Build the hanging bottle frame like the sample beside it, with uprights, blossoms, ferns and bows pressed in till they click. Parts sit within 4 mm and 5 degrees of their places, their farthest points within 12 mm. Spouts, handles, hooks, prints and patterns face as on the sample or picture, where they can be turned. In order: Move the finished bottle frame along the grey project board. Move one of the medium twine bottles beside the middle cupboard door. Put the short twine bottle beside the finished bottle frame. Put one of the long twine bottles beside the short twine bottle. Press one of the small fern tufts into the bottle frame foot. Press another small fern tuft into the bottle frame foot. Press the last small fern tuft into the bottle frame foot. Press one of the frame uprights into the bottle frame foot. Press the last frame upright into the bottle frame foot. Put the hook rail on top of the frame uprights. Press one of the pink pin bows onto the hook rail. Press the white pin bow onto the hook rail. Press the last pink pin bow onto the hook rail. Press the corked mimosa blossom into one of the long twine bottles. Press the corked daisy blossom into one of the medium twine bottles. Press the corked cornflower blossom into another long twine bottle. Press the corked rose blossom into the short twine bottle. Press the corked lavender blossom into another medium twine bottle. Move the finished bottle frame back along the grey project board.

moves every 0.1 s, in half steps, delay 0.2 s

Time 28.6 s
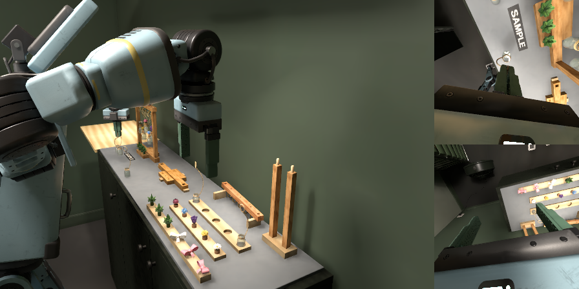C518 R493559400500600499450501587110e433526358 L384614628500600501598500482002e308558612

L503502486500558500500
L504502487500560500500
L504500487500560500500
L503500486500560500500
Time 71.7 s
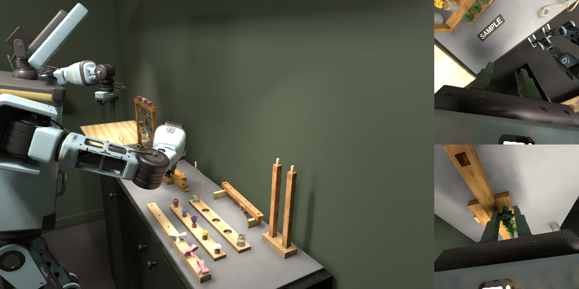C518 R453637567483594529413500450029e454592476 L373594633499600498465498406050e298549650

R500516500
R500518500
R500518500
R498524499
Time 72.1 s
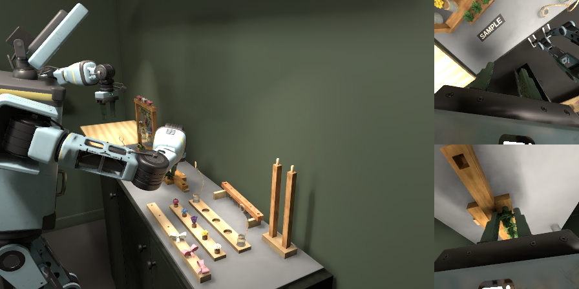C518 R453639567483594529413500450029e453593476 L373594633499600498465498406050e298549650

hold
hold
R500512500
R500504500500502500513
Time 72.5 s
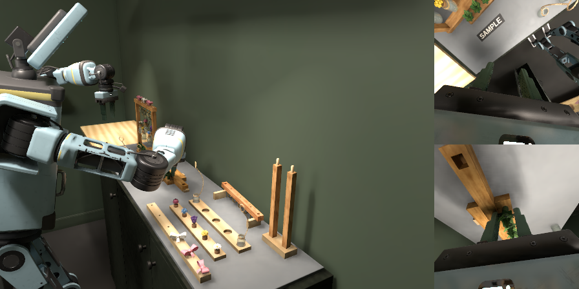C518 R452639567483594530413500450029e453594475 L373594633499600498465498406050e298549650

R500502500
hold
R500498500
R500496500
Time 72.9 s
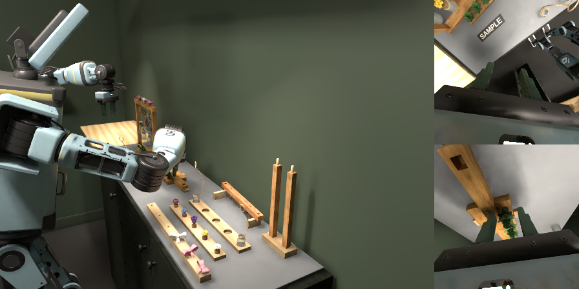C518 R452640567483594530413500451042e453594475 L373594633499600498465498406050e298549650

R503484495
R505470489
R511452483
R518440473500504500490
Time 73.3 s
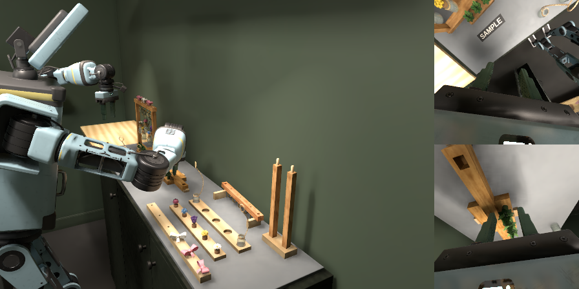C518 R453636566484594530413501451042e454592474 L373594633499600498465498406050e298549650

R534436459502512501500
R548440443504520502500
R561440430504526502500e514470427
R567436423504530500500e510466420
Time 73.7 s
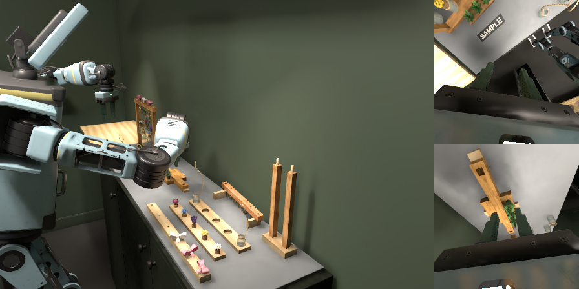C518 R460623557486593533409501459032e457587465 L373594633499600498465498406050e298549650

R567434422506532501500e504470419
R567436422505532503500e499472426
R568438420505532503500e496472431
R570436421506532501500e492470434
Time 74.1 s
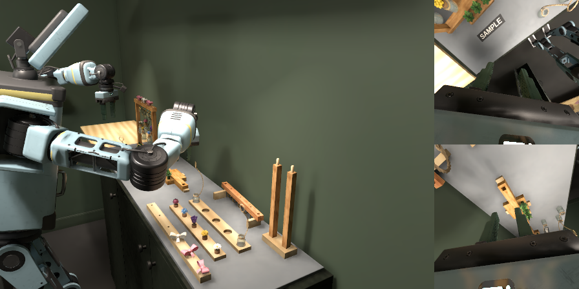C518 R474608540494592539402501482032e458580448 L373594633499600498465498406050e298549650

R568436420506532501500
R568436420506532501500
R569442418504532500500
R575446416504534500500
